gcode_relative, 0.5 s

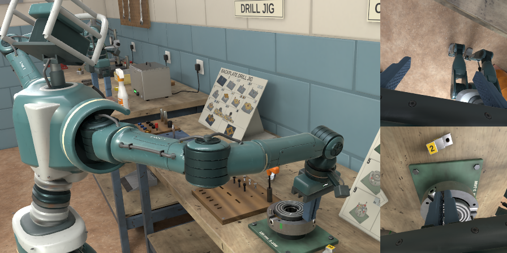R 442 -516 90, 1 21 -98, -100 3 -1, 5. L 269 318 312, 0 0 -100, 0 -100 0, 110. Base. Camera -267 -1118 628, 51 80 -31, 83 -55 -7

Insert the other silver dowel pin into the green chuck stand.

T1 G91 G1 X0.1 Y0.1 Z-0.6 A0.0 B0.0 C0.0 S19.7
